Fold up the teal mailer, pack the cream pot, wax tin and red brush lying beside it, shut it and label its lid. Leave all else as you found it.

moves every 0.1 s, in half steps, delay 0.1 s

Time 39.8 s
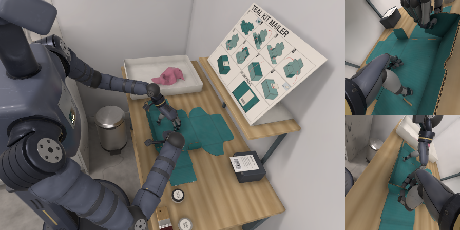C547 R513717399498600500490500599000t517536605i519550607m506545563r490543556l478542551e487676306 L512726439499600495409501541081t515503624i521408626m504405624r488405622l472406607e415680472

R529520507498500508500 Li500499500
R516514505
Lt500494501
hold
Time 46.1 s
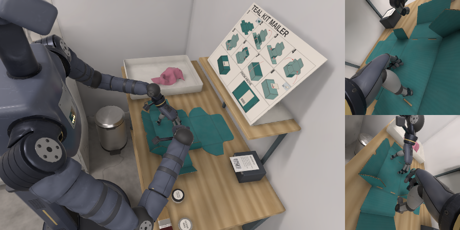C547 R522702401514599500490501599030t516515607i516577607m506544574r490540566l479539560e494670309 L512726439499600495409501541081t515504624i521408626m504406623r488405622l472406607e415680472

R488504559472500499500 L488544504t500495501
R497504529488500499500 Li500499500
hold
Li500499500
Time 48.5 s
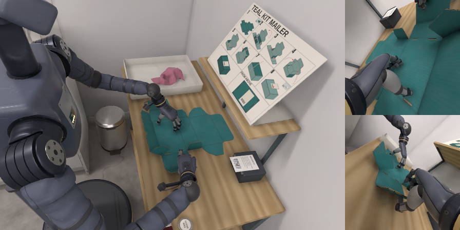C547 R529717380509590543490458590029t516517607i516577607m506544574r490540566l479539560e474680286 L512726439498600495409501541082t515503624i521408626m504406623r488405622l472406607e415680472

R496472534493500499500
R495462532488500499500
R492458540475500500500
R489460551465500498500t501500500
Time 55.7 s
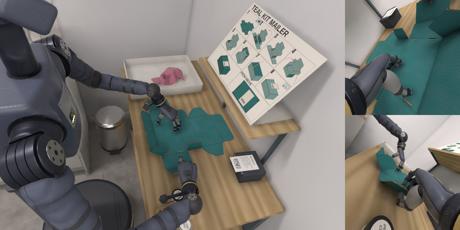C547 R529718373505584555487446583012t518528606i518566607m506544574r490540566l478539559e470680283 L512726439499600495409501541082t515503624i521407626m504405623r488405622l472406607e415680472

hold
hold
hold
R504502503
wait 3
Rt500505500i500496501
hold
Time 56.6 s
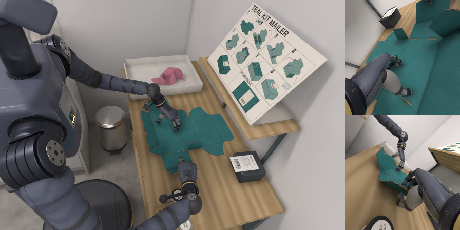C547 R529718372505584554487446583012t518528606i518566607m506544574r490540566l478539559e470680283 L512726439498600495409501541082t515503624i521407626m504406623r488405622l472406607e415680472

Ri500495500
Rt500502500i501495500
Ri501495500
Rt500502500i501495500
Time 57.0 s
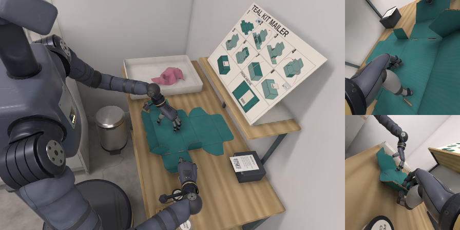C547 R529718372505584554487446583004t518533607i518560608m506544574r490540566l478539559e470680283 L512726439498600495409501541082t515503624i521407626m504406623r488405622l472406607e415680472

Rt500503500i500495500
Rt500503500i500495500
Rt500503500i500495500
Rt500500499i500499499
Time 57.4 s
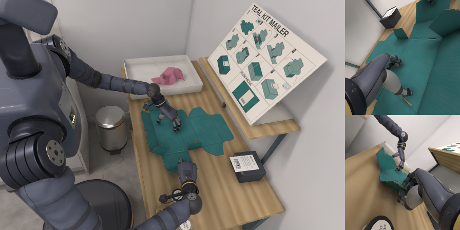C547 R529718372505584555487446583000t517535607i519554608m506544574r490540566l478539559e470680283 L512726439498600495409501541082t515503624i521407626m504406623r488405622l472406607e415680472

Rt501504497i501496497m500500498r500500498l500500498
Rt501508494i502493494m500500497r500500497l501500497
Rt501511494i502491494m500500497r500500497
Rt501510495m500500497r500500497l501501497
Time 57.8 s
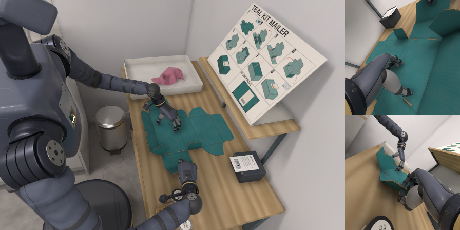C547 R529718372505584555487446583000t518536605i520552607m506544572r490540564l479539557e470680283 L512726439498600495409501541082t515503624i521407626m504406623r488405622l472406607e415680472

Rt501511494i501490494m500500497r500500497
Rm500500497r500500497l500500498
Rm500500497r500500497l500500498
Rm500500497l500500498
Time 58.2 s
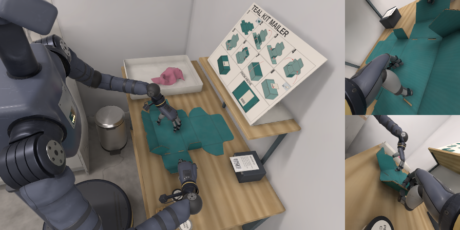C547 R529718372505584555487446583000t517536606i519552607m506545570r490540560l479540554e470680283 L512726439498600495409501541082t515503624i521407626m504406623r488405622l472406607e415680472

Rm500500497r500501498l500501498
hold
Rm500500497r500501498l500501499
hold
hold
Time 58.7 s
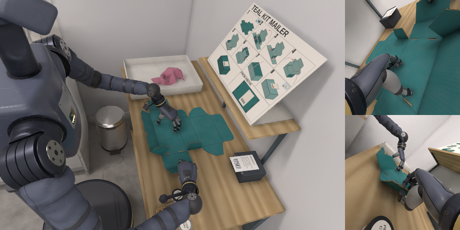C547 R529718372505584555487446583000t517536606i519552607m506546566r491541557l478541552e470680283 L512726439498600495409501541082t515503624i521407626m504406623r488405622l472406607e415680472

Rm500500498r499501499l500501499
R505496504496500500500
R504484512487500498500
R501472520478500498500
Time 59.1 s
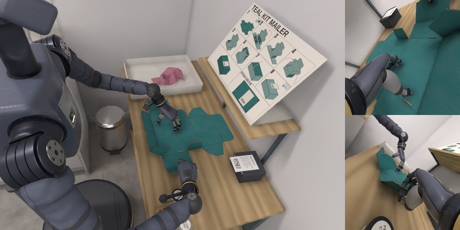C547 R529717373505585553487448584000t517537606i519552607m506546563r490542556l478542551e471679282 L512726439498600495409501541082t515503624i521407626m504406623r488405622l472406607e415680472

R498462526474500498500
R496458534470500495500
R492458540468500495500
R490458549467500497500t502511495i502488493r500501500
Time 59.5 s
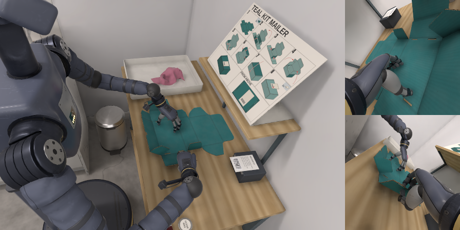C547 R528709378509593536485466593000t517537605i519552607m506546563r490542556l478542551e479673282 L512726439498600494409501541082t515503624i521407626m504406623r488405622l472406607e415680472

R486460555467500497500
R485466560466500496500
R483470566463500495500t502512494i502487491
R481478569463502495500
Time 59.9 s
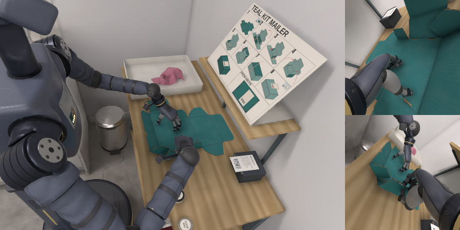C547 R524702388512599512484490598000t517538606i520551608m506546563r490543556l478542551e491669293 L512726439499600494409501541082t515504624i521408626m504406623r488405622l472406607e415680472

R480484572466502496500
R481494569466500496500
R480502568466500496500
R483504552474500498500
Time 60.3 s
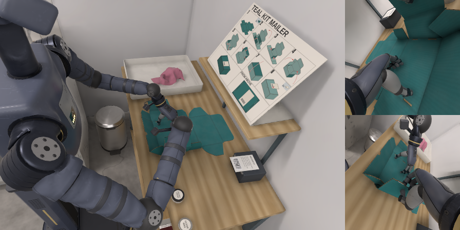C547 R521699401516598487485516598000t516538606i520551609m506546563r490543556l478542551e499664314 L512726439499600494409501541082t515504624i521408626m504406623r488405622l472406607e415680472

R490504528
hold
R497504504500500500500
hold
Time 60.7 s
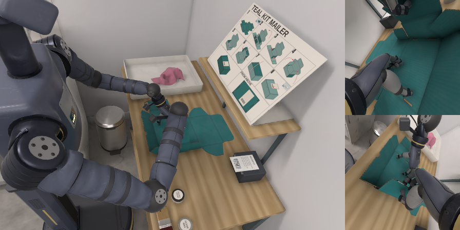C547 R519699405517596479485524596000t516538606i520551609m506546563r490543556l478542551e500663318 L512726439499600494409501541082t515504624i521408626m504406623r488405622l472406607e415680472

hold
R502504490508498502500t502507497i501493495
R506502474518500504500t500501500i500499500
R511504465523500506500t500498500i500501500
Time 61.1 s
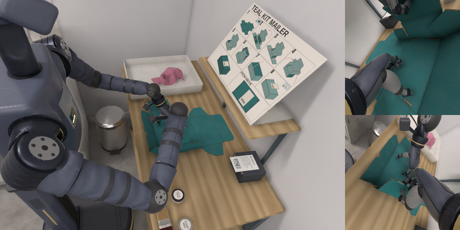C547 R519699404518597481485522596000t516538606i520551609m506546563r490543556l478542551e499663316 L512726439498600494409501541082t515504624i521408626m504406623r488405622l472406607e415680472

R512504464525500505500t500497500i499503500
R515508465525500505500t501496500i500504500
R518510465525500505500t501492500i499510500m500499503r500499502l500499501
R519512467525500505500t500485500i498517499m500499505r500497503l501498505
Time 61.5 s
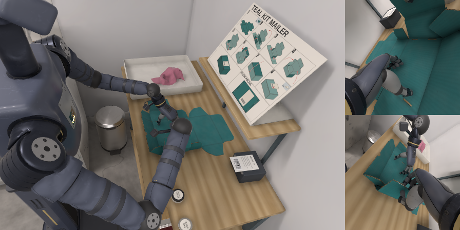C547 R521699396514599501485501599002t516533607i519555609m506546563r490543556l478542551e493668299 L512726439498600494409501541082t515504624i521407626m504406623r488405622l472406607e415680472

R518514465525500505500t498479505i497522499m500500506r500498506l500499503
R518522457525500505500t499483507i497518501m500500506r500499504l501499505
R517526452524500503500t498491506i498510502m500499505l501499504
R511514465515500503500t500498500m500499504r500500502
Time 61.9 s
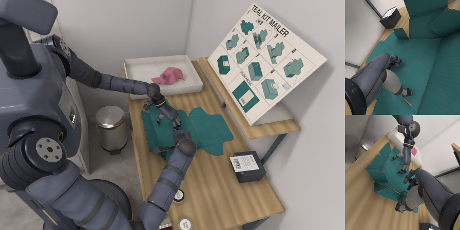C547 R524701388511598518485484598032t515513611i516577609m506545570r490540561l478540555e488670289 L512726439498600494409501541082t515504624i521407626m504406623r488405622l472406607e415680472

R501498481t501502496r500500502l500499502
R482478487496500500500r500500502
R463466486491500500500r500500502l500500501
R449464484488500499500r500500502
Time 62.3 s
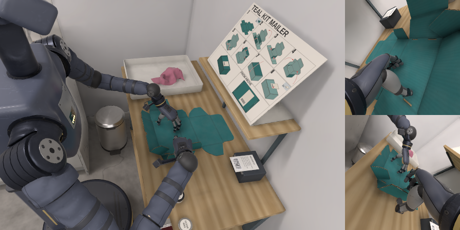C547 R521699382511597523485479597034t515513610i515581611m506544574r490540564l478539559e484669280 L512726439498600494409501541082t515504624i521407626m504406623r488405622l472406607e415680472

R445470486487504500500
R448486510493520504500
R455502538501538506500
R458508552506546508500
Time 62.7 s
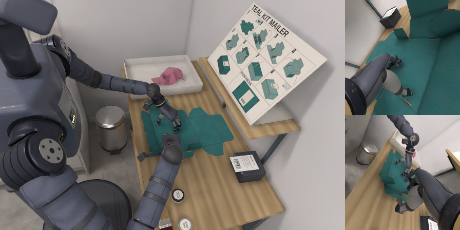C547 R509694380512598516495485599034t515513609i515581611m506544574r490540566l478539559e480671278 L512726439499600494409501541082t515504624i521407626m504406623r488405622l472406607e415680472

R459508554508548507500
R459508551508548507500
R459508551507550505500
R465512553507550505500
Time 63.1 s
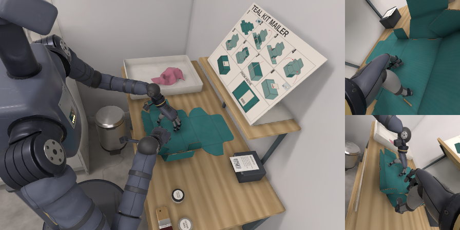C547 R499695391513598518531479593034t515513609i515581611m506544574r490540566l479539559e470683289 L512726439498600494409501541082t515504624i521407626m504406623r488405622l472406607e415680472

R470520555507550505500
R485534556507548505500
R497548558507548505500
R507562560506548506500
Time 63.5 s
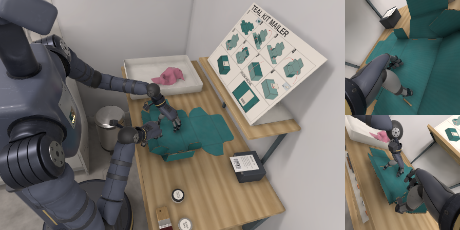C547 R493698400515597518560476577034t515513609i515581611m506544574r490540566l479539559e457692302 L512726439498600494409501541082t515503624i521407626m504406623r488405622l472406607e415680472

R511564555506546506500
R511544537504528503500
hold
R508506502500502500500
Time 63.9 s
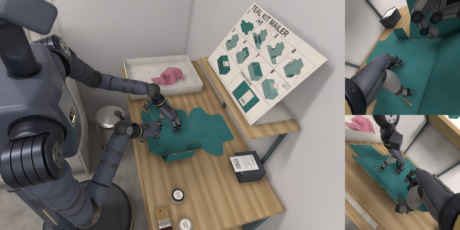C547 R494709411517597518581476554034t515513609i515581611m506544574r490540566l479539559e444696316 L512726439498600494409501541082t515503624i521407626m504406623r488405622l472406607e416680472

hold
hold
Rt500499504i500503505m500500505r500500501
Rt502492510i501511512m499501521r500499514l501498505
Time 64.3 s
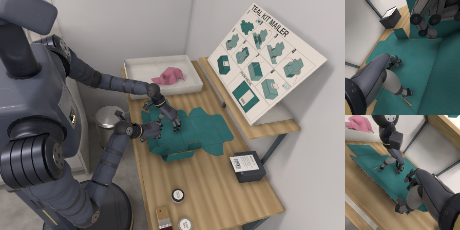C547 R494709410517597518581476553034t515513610i515581611m506544574r490540566l479539559e444696316 L512726439498600494409501541082t515503624i521407626m504406623r488405622l472406607e415680472

Rt500484513i503519513m498522542r498511539l501500525
R505504504t500479509i504517508m498555544r497546553l497524546
Rt502484503i505512501m499553526r497561538l492559538
Rt500492500m500537507r500548514l492561515
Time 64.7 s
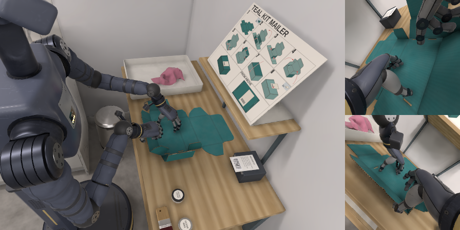C547 R494710410517597518581476553072t516497623i518601625m504567619r488553609l479541589e444696316 L512726439498600495409501541082t515503624i521407626m504406623r488405622l472406607e415680472

Rt498497499m500516499r501525500l496536497
Rr500512498l500512495
Rt499499500r500506499l501506497
Rm500501500
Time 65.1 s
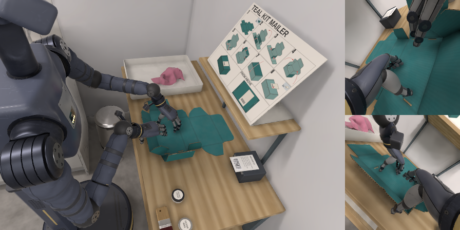C547 R494710410517597518581476553096t515488623i521606624m504605625r488606622l472601604e444696316 L512726439498600495409501541082t515503624i521407626m504406623r488405622l472406607e415680472

hold
hold
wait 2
L505504504500500500500
hold
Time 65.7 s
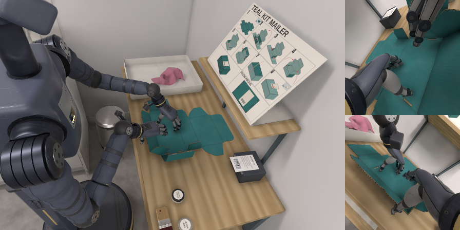C547 R494710410517597518581476553096t515488623i521606624m504606625r488607622l472603603e444696316 L512726439498600495409501541082t515503624i521407626m504405623r488405622l472406607e415680472

hold
L498506501499500503500
hold
hold
